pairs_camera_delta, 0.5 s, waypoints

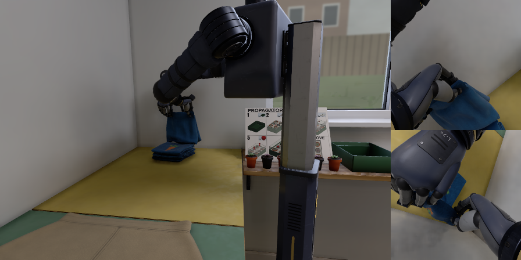R -147 -96 1431, 22 76 62, -31 65 -69, 0, tips 16 42 123, 21 58 125, 4 57 125, -12 51 122, -28 54 109. L -30 -91 1384, 22 77 60, -32 64 -70, 3, tips 16 -38 124, 21 -57 127, 3 -55 126, -13 -49 122, -28 -49 110. Base. Camera 1183, -2 -98 -17

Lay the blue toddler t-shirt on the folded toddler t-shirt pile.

R: position x=-53 y=+134 z=-120 rotation rx=+0.1 ry=+0.0 rz=+0.1 grip=-1 thumb thumb_x=+3 thumb_y=+27 thumb_z=-14 index index_x=-1 index_y=-18 index_z=-7 middle middle_x=+1 middle_y=-8 middle_z=-4 ring ring_x=+0 ring_y=+0 ring_z=+0 little little_x=+0 little_y=+0 little_z=+0 | L: position x=-53 y=+133 z=-119 rotation rx=-0.1 ry=+0.0 rz=-0.1 grip=-3 thumb thumb_x=+3 thumb_y=-33 thumb_z=-16 index index_x=-1 index_y=+24 index_z=-11 middle middle_x=+2 middle_y=+11 middle_z=-5 ring ring_x=+0 ring_y=+1 ring_z=-1 little little_x=+0 little_y=+0 little_z=+0
